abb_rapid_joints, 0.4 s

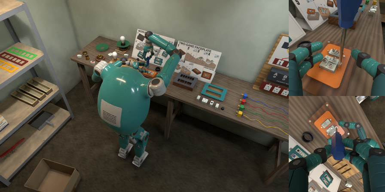R joints 115 28 -69 82 101 -97 -67, 454 63 1040, -1 2 -100, -83 56 2, 12, tips 0 -15 145, 12 17 146, -12 12 146. L joints 25 39 -12 119 80 -52 53, 456 72 913, 38 -87 -33, -92 -39 -1, 50, tips 0 34 145, 12 -33 147, -12 -33 147. Torso joints 450. Base. Camera -874 -666 2171, 59 34 -73, 50 -87 0
T_ROB_R: MoveAbsJ [115.2,28.3,-69.1,81.6,101.0,-96.6,-66.9], vmax, fine, tool0;
T_ROB_R: g_MoveTo 12.0;
T_ROB_R: Set_thumb [0.0,-14.8,144.5];
T_ROB_R: Set_index [11.5,16.9,146.3];
T_ROB_R: Set_middle [-11.5,11.7,146.3];
T_ROB_L: MoveAbsJ [25.4,38.5,-12.0,119.4,80.4,-51.6,53.1], vmax, fine, tool0;
T_ROB_L: g_MoveTo 49.6;
T_ROB_L: Set_thumb [0.0,33.9,145.4];
T_ROB_L: Set_index [11.5,-33.0,146.5];
T_ROB_L: Set_middle [-11.5,-32.6,146.5];
Set_torso [450.2];
Set_base [0.0,0.0,0.0];

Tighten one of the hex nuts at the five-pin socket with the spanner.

T_ROB_R: MoveAbsJ [117.1,30.3,-72.2,83.0,103.2,-93.5,-15.3], vmax, fine, tool0;
T_ROB_R: g_MoveTo 0.0;
T_ROB_R: Set_thumb [0.0,1.9,136.7];
T_ROB_R: Set_index [11.5,-1.1,139.2];
T_ROB_R: Set_middle [-11.5,2.6,143.1];
T_ROB_L: MoveAbsJ [25.6,38.6,-11.8,119.7,80.3,-51.7,53.4], vmax, fine, tool0;
T_ROB_L: g_MoveTo 50.5;
T_ROB_L: Set_thumb [0.0,34.5,145.3];
T_ROB_L: Set_index [11.5,-33.4,146.4];
T_ROB_L: Set_middle [-11.5,-33.0,146.5];
Set_torso [449.3];
Set_base [-0.1,-0.2,0.0];
